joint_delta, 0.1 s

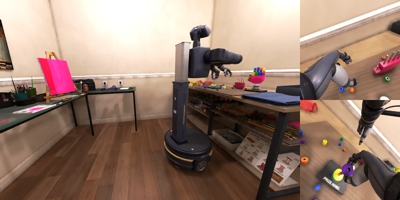R joints 87 -7 -91 86 47 -94 96, 509 157 922, 6 -1 -100, 100 -6 6, 38, tips 16 20 124, 24 73 125, 6 73 125, -11 43 56, -22 42 51. L joints 90 34 -94 69 92 -42 32, 718 130 943, -2 -37 -93, -98 17 -5, 59, tips 15 -10 124, 24 -83 125, 6 -83 125, -10 -40 66, -22 -39 60. Torso joints 632. Base. Camera -759 -943 1009, 31 92 -24, 95 -32 -3

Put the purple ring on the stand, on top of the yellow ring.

R493502495507491502510485t502521495i499489498m500490497r500500500l501499500 L500500500500500500500501t500500500i500500500m500500500r500500500l500500499 B500500500
